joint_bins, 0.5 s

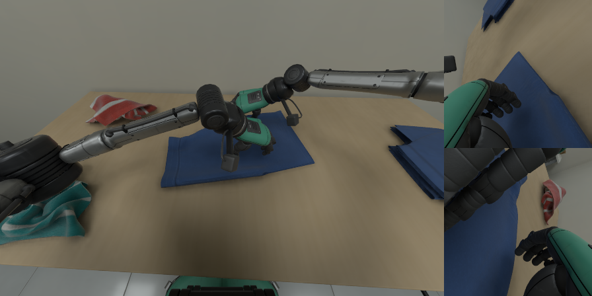R joints -64 140 66 86 134 -34 -84, 633 -71 856, 46 11 -88, -12 99 6, 69, tips 15 5 124, 21 89 125, 4 89 125, -13 90 122, -27 90 109. L joints 82 27 -72 112 63 -64 -6, 471 -86 856, 26 1 -97, -13 99 -3, 69, tips 15 -5 124, 21 -89 125, 3 -89 125, -13 -90 121, -27 -88 109. Torso joints 159. Base. Head 0 35. Camera 189 0 1196, 66 0 -75, 0 -100 0

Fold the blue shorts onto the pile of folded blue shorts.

118 129 128 127 127 135 122 183 128 128 128 128 128 128 128 128 128 128 128 128 128 128 128 120 127 122 126 117 135 128 184 128 128 128 128 128 128 128 128 128 128 128 128 128 128 128 128 128 128 128 128 128
